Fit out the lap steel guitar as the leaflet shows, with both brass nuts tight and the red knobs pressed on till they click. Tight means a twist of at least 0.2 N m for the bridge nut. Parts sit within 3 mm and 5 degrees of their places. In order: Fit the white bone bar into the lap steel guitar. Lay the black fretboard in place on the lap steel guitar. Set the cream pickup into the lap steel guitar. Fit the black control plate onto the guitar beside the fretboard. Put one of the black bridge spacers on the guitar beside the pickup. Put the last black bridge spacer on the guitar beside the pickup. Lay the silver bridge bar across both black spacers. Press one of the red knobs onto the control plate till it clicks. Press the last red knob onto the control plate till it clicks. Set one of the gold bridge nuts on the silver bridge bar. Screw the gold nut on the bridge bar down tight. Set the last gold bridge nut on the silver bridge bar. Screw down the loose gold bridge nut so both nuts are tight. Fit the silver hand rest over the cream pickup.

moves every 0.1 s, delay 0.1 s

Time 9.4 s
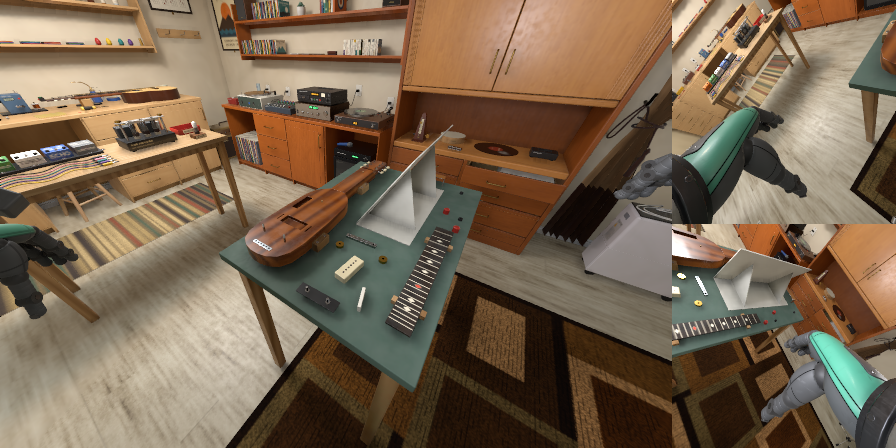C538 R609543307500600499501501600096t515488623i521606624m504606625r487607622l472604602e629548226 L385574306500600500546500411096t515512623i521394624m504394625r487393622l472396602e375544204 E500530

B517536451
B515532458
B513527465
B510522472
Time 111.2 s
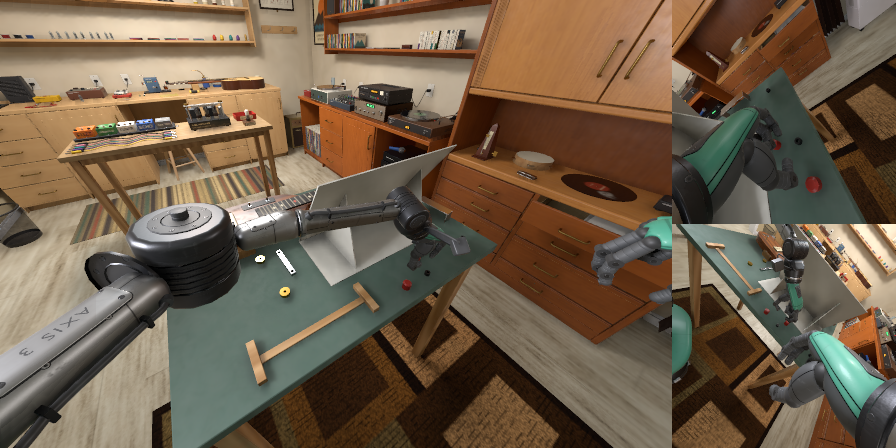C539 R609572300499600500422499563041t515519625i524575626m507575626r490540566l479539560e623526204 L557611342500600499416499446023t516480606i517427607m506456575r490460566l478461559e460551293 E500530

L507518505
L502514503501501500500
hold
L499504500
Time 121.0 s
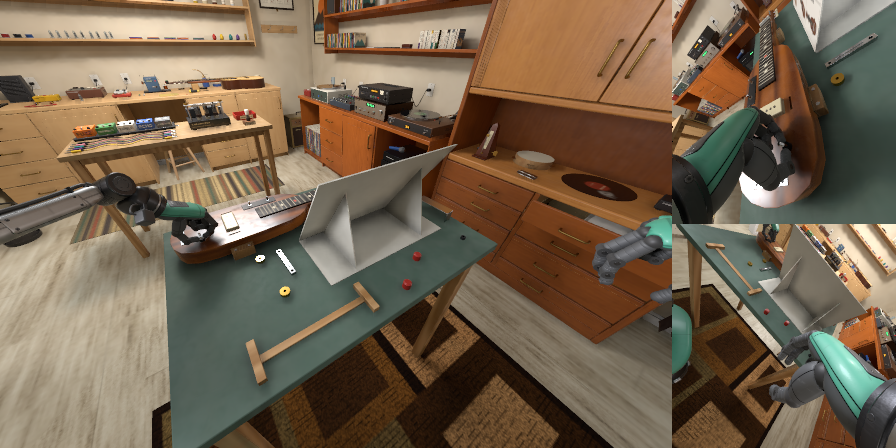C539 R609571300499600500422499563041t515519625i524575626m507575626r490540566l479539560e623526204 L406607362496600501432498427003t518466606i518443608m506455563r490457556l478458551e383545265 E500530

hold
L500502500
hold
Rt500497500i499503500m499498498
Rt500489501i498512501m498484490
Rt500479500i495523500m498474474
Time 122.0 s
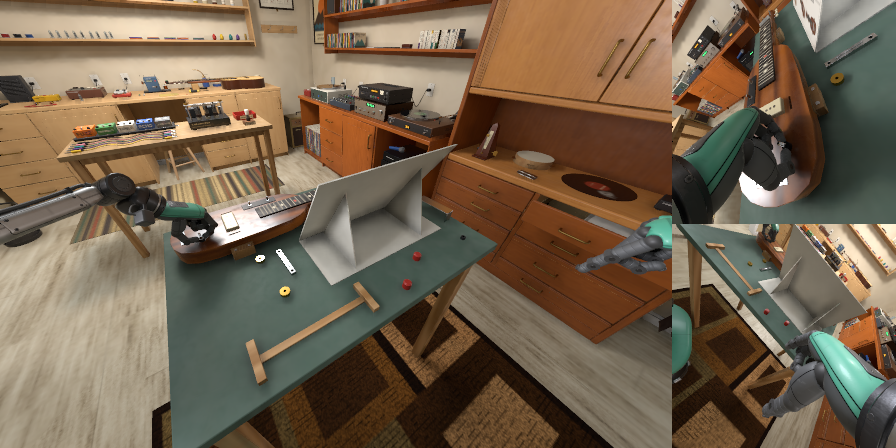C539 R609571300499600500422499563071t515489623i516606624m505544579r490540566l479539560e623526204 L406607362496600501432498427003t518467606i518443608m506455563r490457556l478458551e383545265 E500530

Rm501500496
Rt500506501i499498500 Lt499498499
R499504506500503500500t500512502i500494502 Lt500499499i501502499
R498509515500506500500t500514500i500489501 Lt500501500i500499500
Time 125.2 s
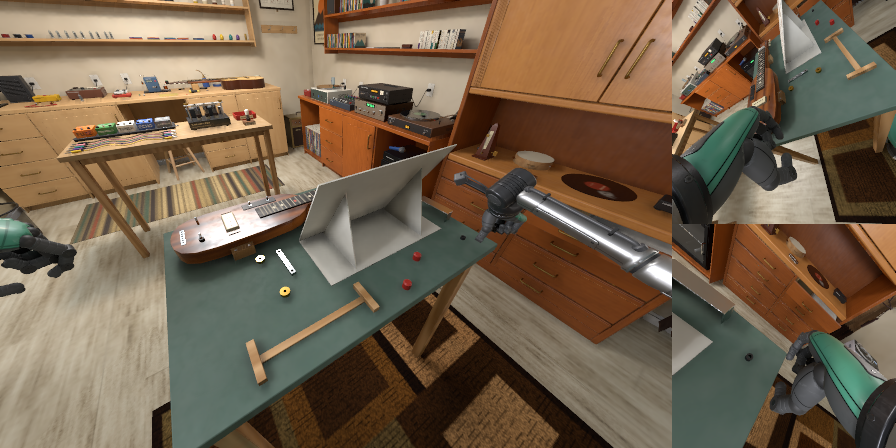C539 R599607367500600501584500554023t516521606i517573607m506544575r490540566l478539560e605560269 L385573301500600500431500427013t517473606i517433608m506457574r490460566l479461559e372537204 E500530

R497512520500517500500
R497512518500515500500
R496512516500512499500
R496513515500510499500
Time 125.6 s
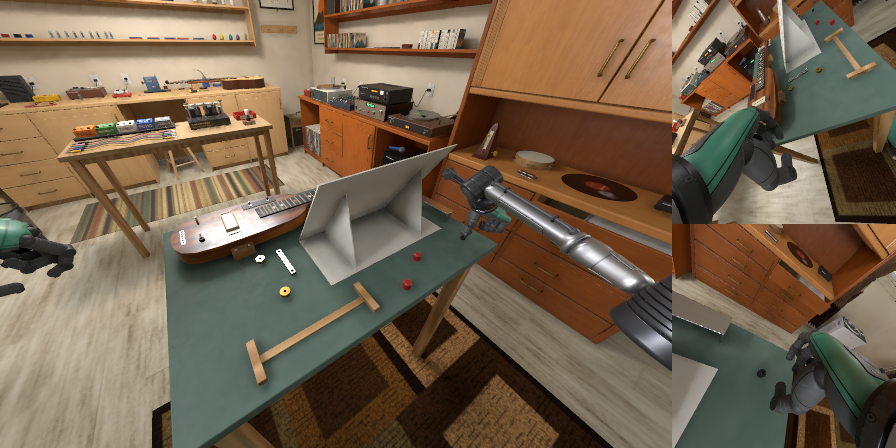C539 R598611375500600500593500536023t516521606i517573607m506544575r490540566l478539560e592561280 L385573301500600500431499427013t517473606i517433608m506457574r490460566l479461559e372537204 E500530

R497511512501507500500
R497510507
R499507503
hold
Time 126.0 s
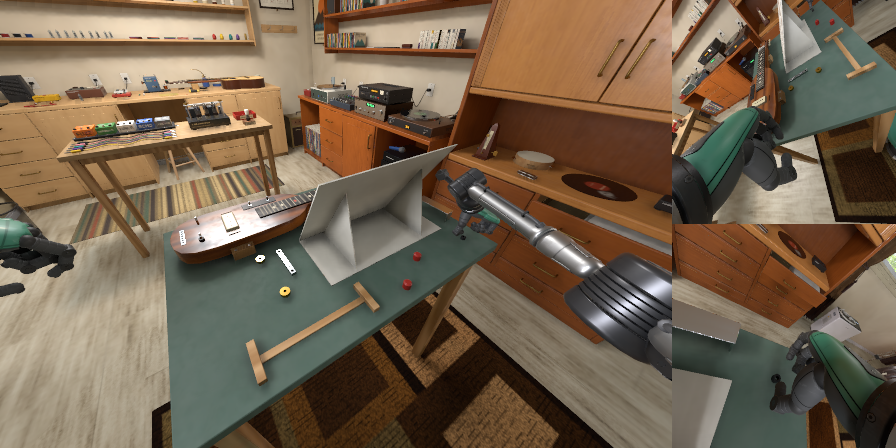C539 R597615378500600501595500531023t516521606i517573607m506544575r490540566l478539560e585561284 L385573301500600500431499427013t517473606i517433608m506457574r490460566l479461559e372537204 E500530

hold
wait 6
R500502500
hold
hold
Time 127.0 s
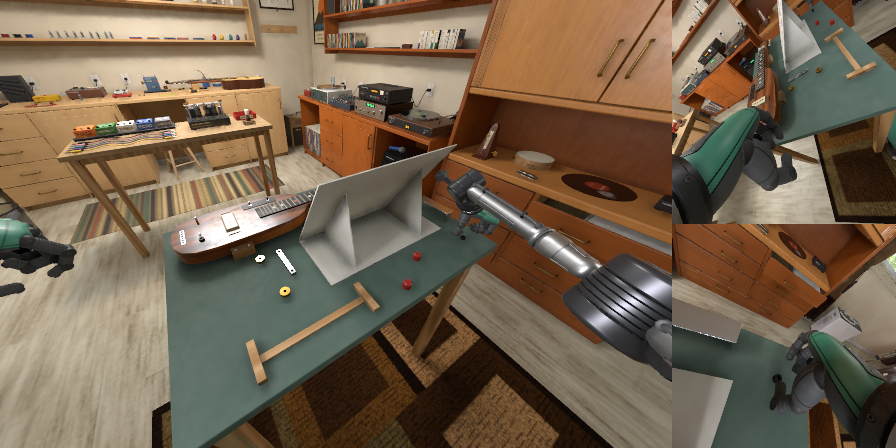C539 R597615378500600501595500531023t516520606i517573607m506544575r490540566l478539560e586561284 L385573301500600500431500427013t517473606i517433608m506457574r490460566l479461559e372537204 E500530

hold
R497502498499500499500t501504500i500496500
R495504496t501505500
R495508497i501496500
R498511498499500500500i500496500
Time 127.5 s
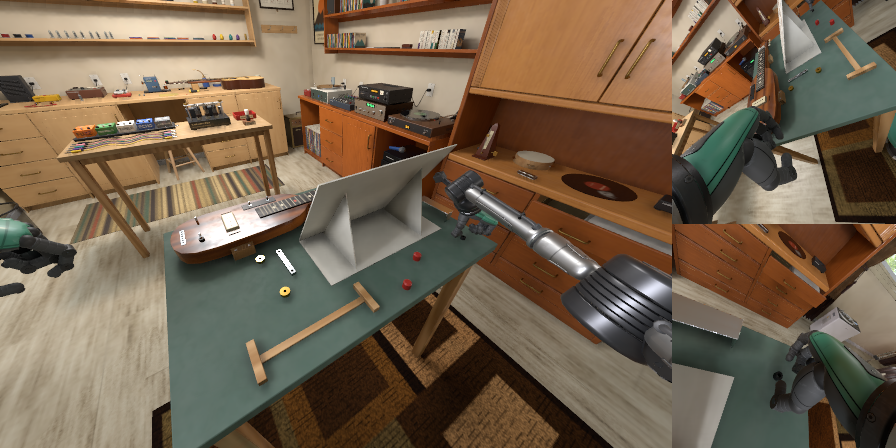C539 R596616377501600500595499531017t517524606i517570607m506544575r490540566l478539560e586562283 L385573301500600500431500427013t517473606i517433608m506457574r490460566l479461559e372537204 E500530

R499511499t500502500i500496500
R499510500i500496500
R500507500t500502500i500496500
Rt500503500i500496500
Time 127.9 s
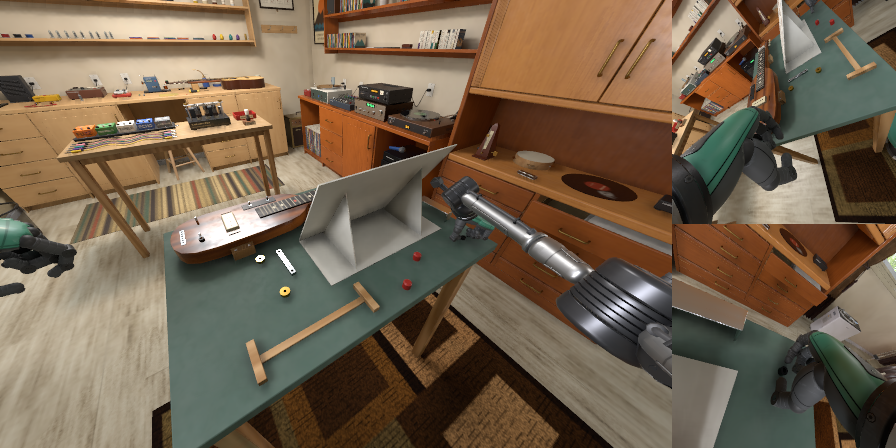C539 R595620376501600499595499532013t517527606i517566607m506544575r490540566l478539560e584563284 L385573301500600500431499427013t517473606i517433608m506457574r490460566l479461559e372537204 E500530

Rt500503500i500496500
Rt500503500i500496500
Rt501503500i501496500
Rt501503500i501495500
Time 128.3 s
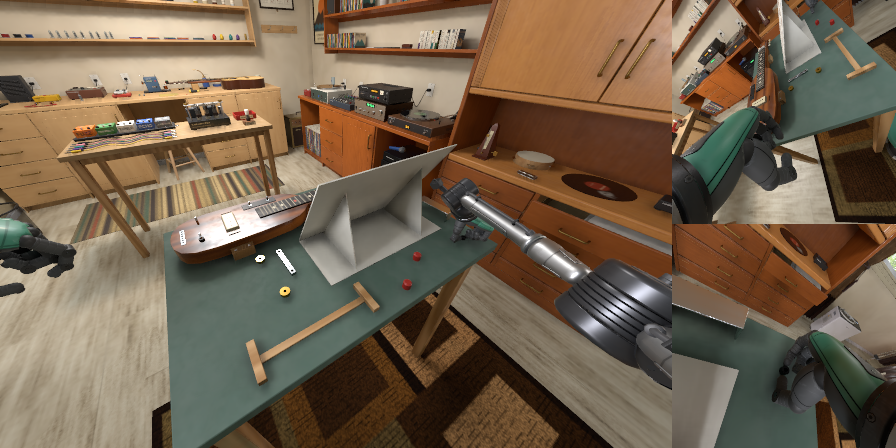C539 R595620376501600499595499531007t517530606i518561608m506544575r490540566l478539560e584563284 L385573301500600500431500427013t517473606i517433608m506457574r490460566l479461559e372537204 E500530

Rt500503500i500495500
Ri500498500
Rt500501499i500499499m500500499r500500499
Rt501503498i501497498m500500497r500500497l501500497
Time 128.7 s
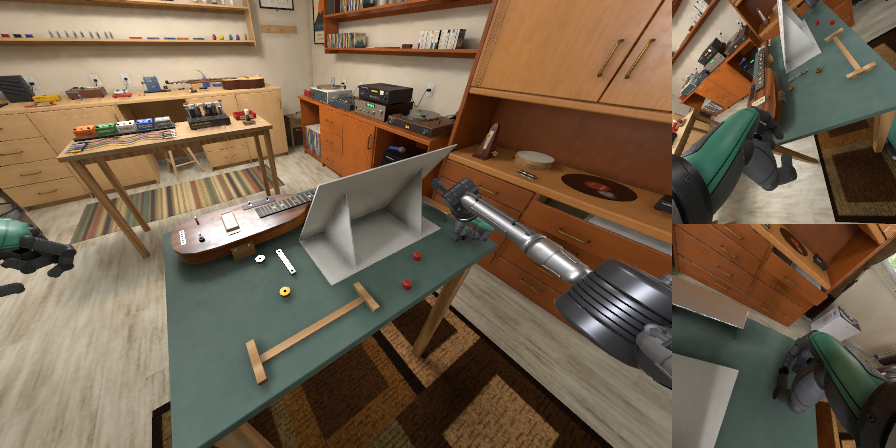C539 R595620376501600499595499531003t517532607i518558608m506544574r490540566l478539560e584563284 L385573301500600500431500427013t517473606i517433608m506457574r490460566l479461559e372537204 E500530

hold
Rt500504498i501495498m500500497r500500497
Rm500500497r500500497l501500497
Rm500500497r500500497
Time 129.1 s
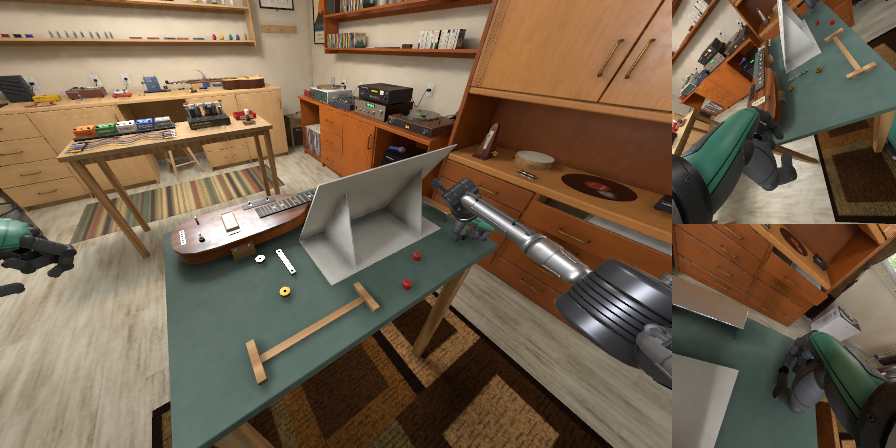C539 R595620376501600499595499531002t518534606i519558608m506544570r490540562l479539556e584563284 L385573301500600500431500427013t517473606i517433608m506457574r490460566l479461559e372537204 E500530

Rm500500497r500500497
Rm500500497r500500497l500500498
hold
Ri501494497m500500497r500501498l500501498
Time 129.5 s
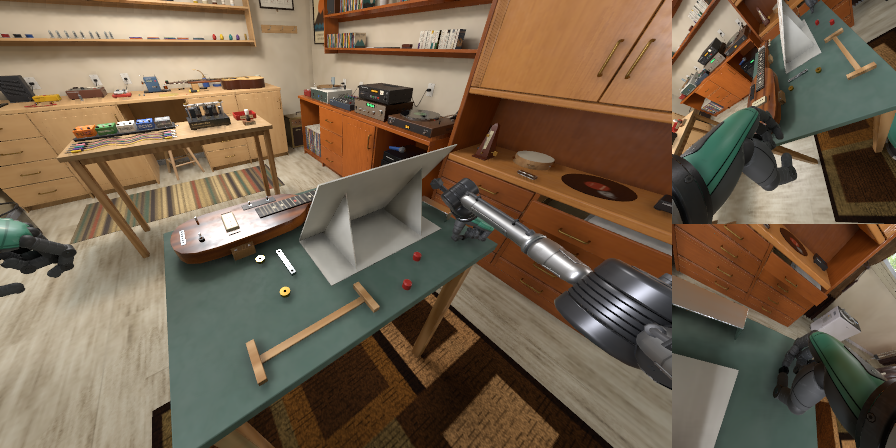C539 R595620376501600499595499531002t518534606i519558608m506544566r491540558l479540553e584563284 L385573301500600500431500427013t517473606i517433608m506457574r490460566l479461559e372537204 E500530

hold
Rt500503499m500500497r499501499l500501499
R500496499
R501489497m500501498r499501499l500501499
R504485492500499500500t500502499i500496498m500501500r500502499e518493492
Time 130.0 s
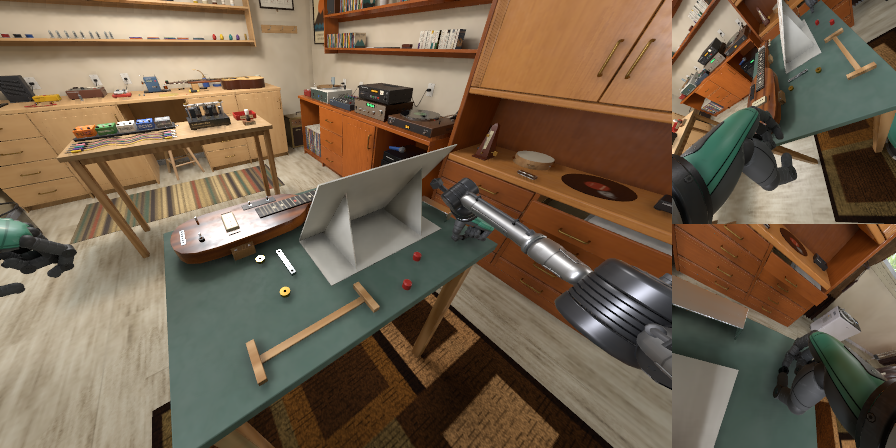C539 R595618376501600499595499531002t518534606i519558608m506544563r490541557l479541552e586563283 L385573301500600500431499427013t517473606i517433608m506457574r490460566l479461559e372537204 E500530

R506484485500498500500t500501499i500497498m500500502r500501501l500500501
R509485477500496500500m500500503r500500502
R510487471500495501500m500499503l500499502
R507487465500493501500i501496498
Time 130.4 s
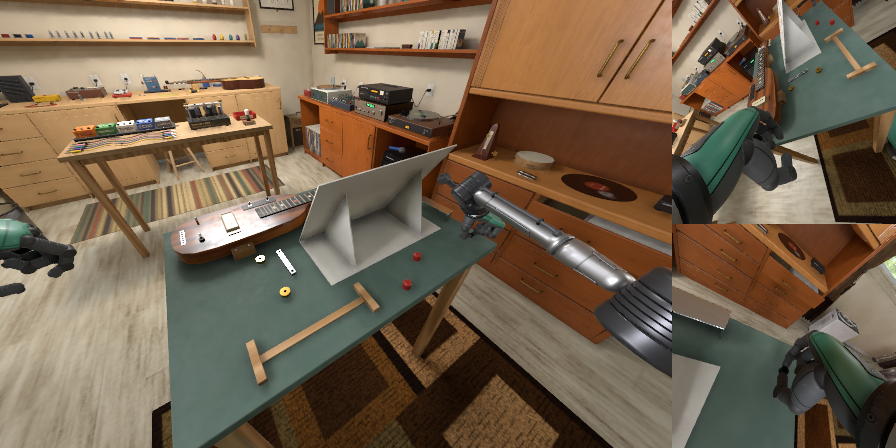C539 R599611367501600500593499536002t518534606i518558608m506544566r490542558l478541553e599562274 L385573301500600500431500427013t517473606i517433608m506457574r490460566l479461559e372537204 E500530

R501486460499491500500t500502499i501495498m500500501
R489486458499488500500m500501499l501501499
R479487460499488501500t500503499r500501499
R476488464499492500500i501494497m500501498r500501498l500501498e518489478
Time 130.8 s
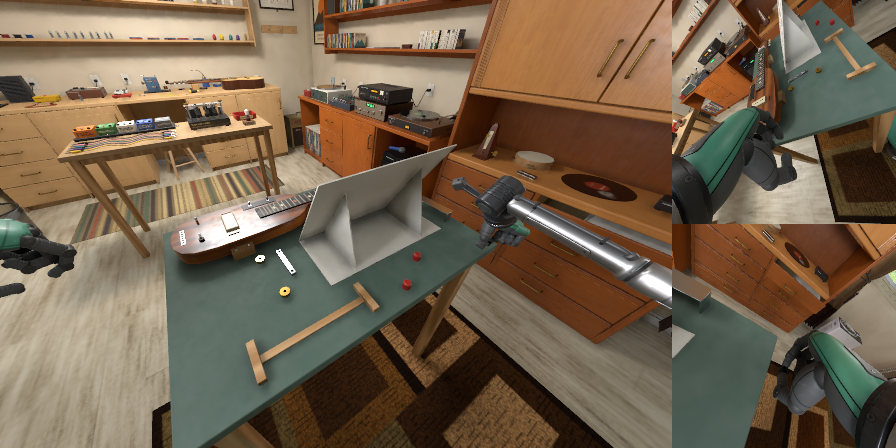C539 R595605350501600500586499550002t518534606i519558608m506545565r490542559l479541553e612560260 L385573301500600500431500427013t517473606i517433608m506457574r490460566l479461559e372537204 E500530

R478489469499496500500m500500498 L500501500
R482491476499497501500m500500498r500501498
R486492481499496501500
R489494487499496501500
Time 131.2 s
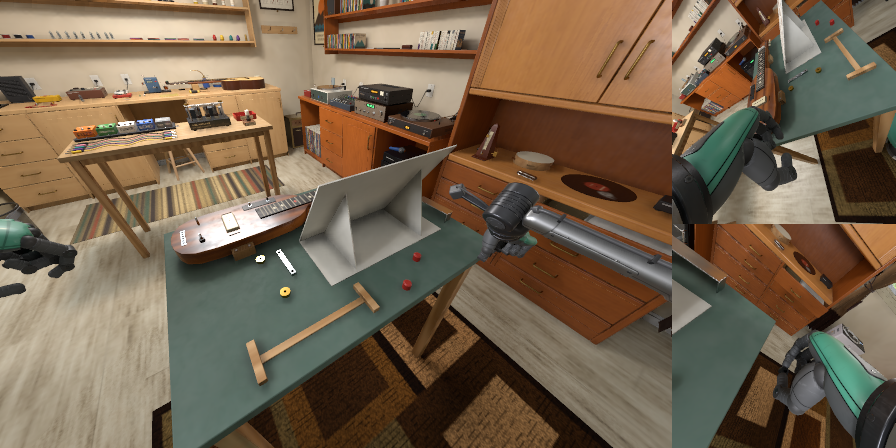C539 R587600339501600500583499556003t518533606i518557608m506545563r490543556l478542551e616557254 L385573301500600500431500427013t517473606i517433608m506457574r490460566l479461559e372537204 E500530

R493496492499497500500
R496498496500498500500
hold
hold
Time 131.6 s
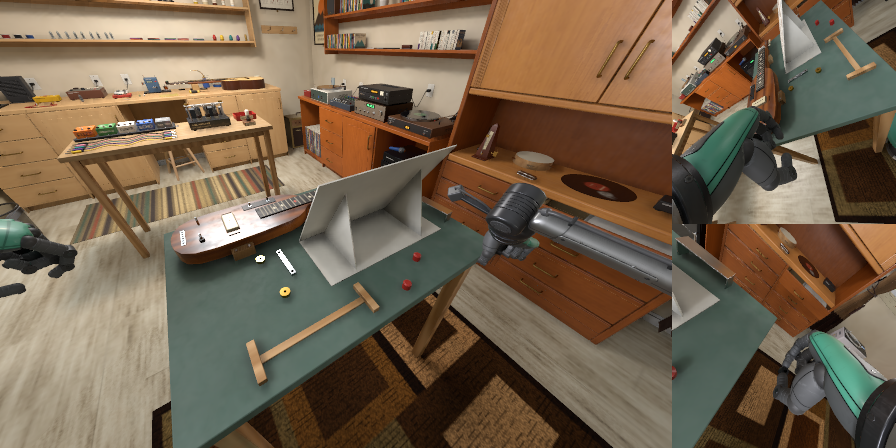C539 R585599337501600500581499558003t518533606i518557608m506545563r490543556l478541551e617556253 L385573301500600500431500427013t517473606i517433608m506457574r490460566l479461559e372537204 E500530

R501501500499500500500
hold
hold
hold
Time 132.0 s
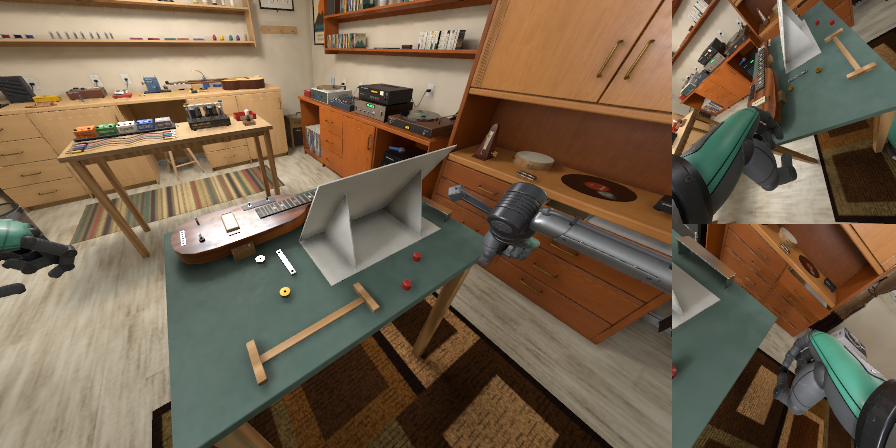C539 R586599337501600499581500558003t518533606i518557608m506545563r490543556l478541551e617556253 L385573301500600500431500427013t517473606i517433608m506457574r490460566l479461559e372537204 E500530

B497503499
B491508497
B485514495
R497498498501500500500 B480519494
B475524493
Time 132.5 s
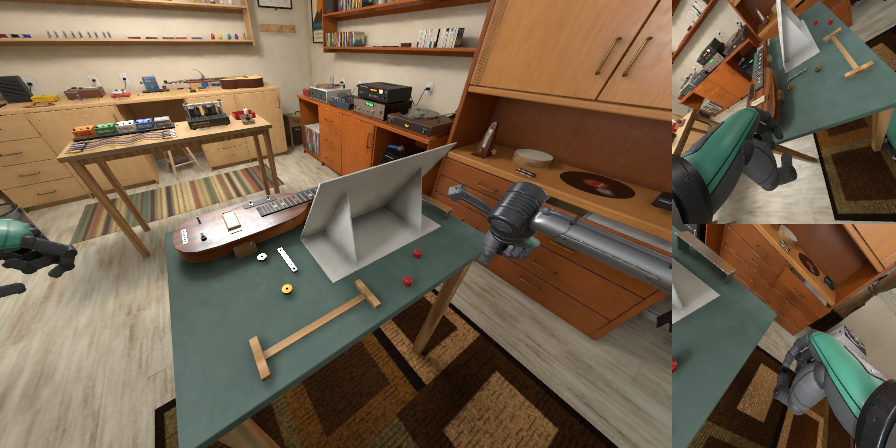C539 R585599337501600499581500558003t518533606i518557608m506545563r490543556l478541551e615556251 L385573301499600499431499427013t517473606i517433608m506457574r490460566l479461559e370537202 E500530

R499500499 B470529491
B467532489
B465534488
B464535488
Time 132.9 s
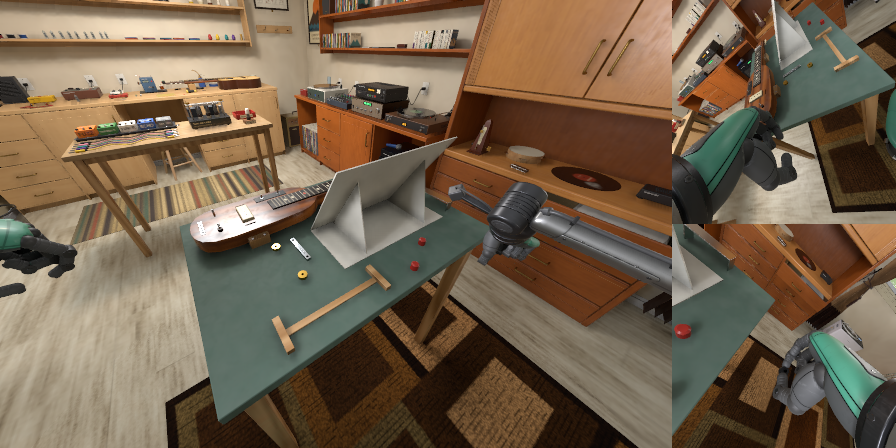C539 R585599337501600500581500558003t518533606i518557608m506545563r490543556l478541551e617556253 L385573301500600500431499427013t517473606i517433608m506457574r490460566l479461559e372537204 E500530

B463536488
B463535489
B465534489
B468531490
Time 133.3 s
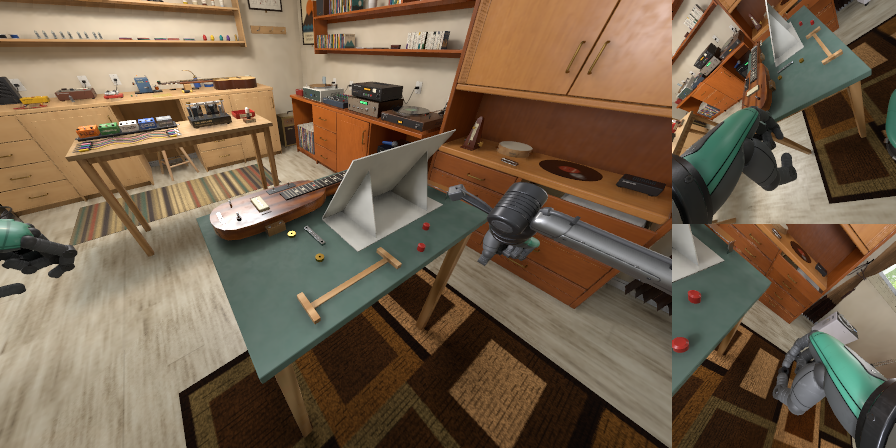C539 R586598337501600500581500558003t518533606i518557608m506545563r490543556l478541551e616556251 L385573301500600500431500427013t517473606i517433608m506457574r490460566l479461559e370537203 E500530

B471528491
B475524492
B480519493
B486513495
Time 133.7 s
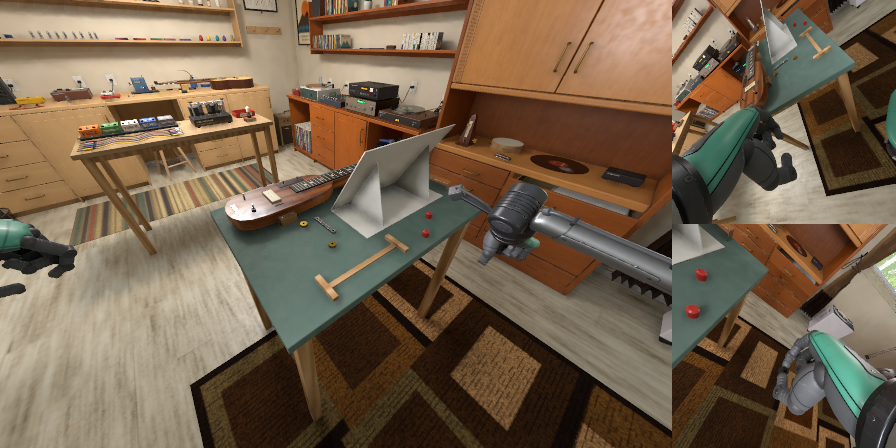C539 R586598337501600500581499558003t518533606i518557608m506545563r490543556l478541551e618556254 L385573301500600500431500427013t517473606i517433608m506457574r490460566l479461559e372538204 E500530

B492508498
B498504500
B502506501
B506513501
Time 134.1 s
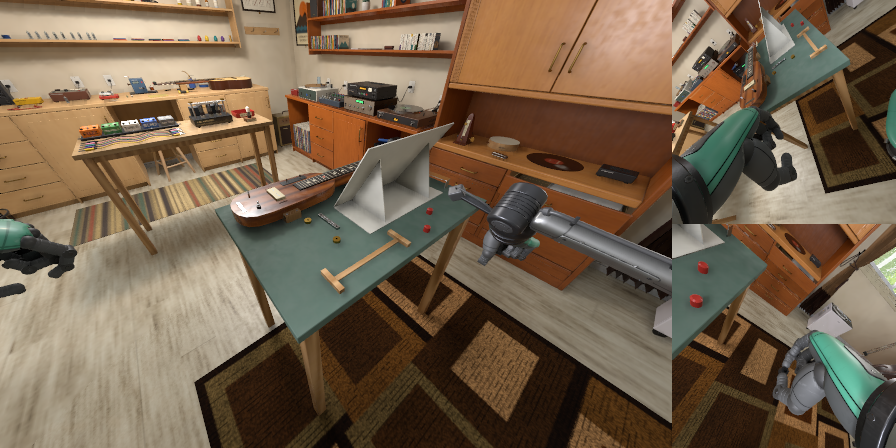C539 R585599337501600500581500558003t518533606i518557608m506545563r490543556l478541551e617556254 L385573301499600500432499427013t517473606i517433608m506457574r490460566l479461559e371537204 E500530

B509523502
B512532504
B514539505
B517545506
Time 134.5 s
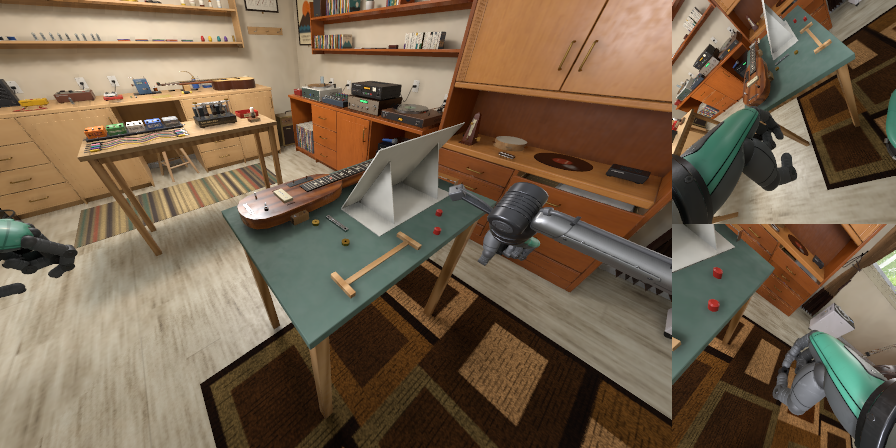C539 R585599337500600500581500558003t518533606i518557608m506545563r490543556l478541551e614556255 L385573301499600500431499427013t517473606i517433608m506457574r490460566l479461559e369537205 E500530

B520551506
B522556507
B523560507
Rt499503498 B524563508
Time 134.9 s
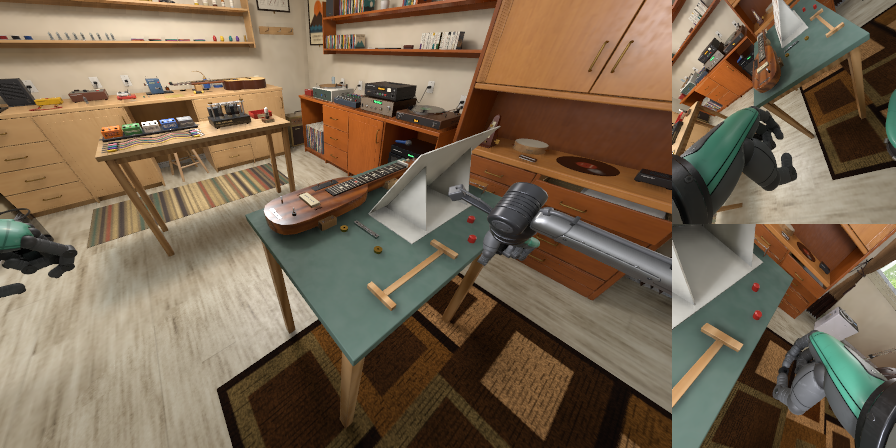C539 R585599337500600500581500558003t518533606i518557608m506545563r490543556l478541551e613556255 L385573301499600500431499427013t517473606i517433608m506457574r490460566l479461559e368537205 E500530

B525566508
B525567508
B525566508
R499505510t499502499i501496497 B525564508
